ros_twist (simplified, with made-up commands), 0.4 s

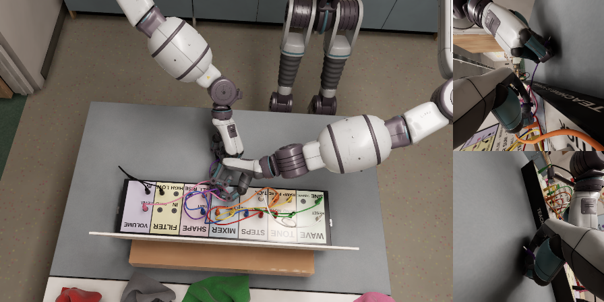R 500 -357 4, 30 -37 -88, 80 60 1, 0, tips 25 43 133, 27 70 135, 9 56 78. L 641 -355 79, 65 -53 -54, 61 79 -4, 0, tips 22 -45 133, 28 -68 138, 9 -56 78. Base. Camera 1025 -337 1194, -43 0 -90, -5 100 3

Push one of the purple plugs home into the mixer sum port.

right_twist: {linear: {x: 0.000, y: 0.000, z: 0.000}, angular: {x: 0.00, y: 0.00, z: 0.00}}
right_gripper: {position: 0.000}
right_thumb: {thumb_x: 0.000, thumb_y: 0.000, thumb_z: 0.000}
right_index: {index_x: 0.000, index_y: 0.000, index_z: 0.000}
right_middle: {middle_x: 0.000, middle_y: 0.000, middle_z: 0.000}
left_twist: {linear: {x: 0.014, y: -0.011, z: 0.035}, angular: {x: -0.14, y: 0.08, z: 0.00}}
left_gripper: {position: 0.005}
left_thumb: {thumb_x: -0.005, thumb_y: 0.047, thumb_z: 0.017}
left_index: {index_x: -0.009, index_y: -0.059, index_z: 0.018}
left_middle: {middle_x: -0.002, middle_y: 0.001, middle_z: 0.034}
cmd_vel: {linear: {x: 0.000, y: 0.000}, angular: {z: 0.000}}
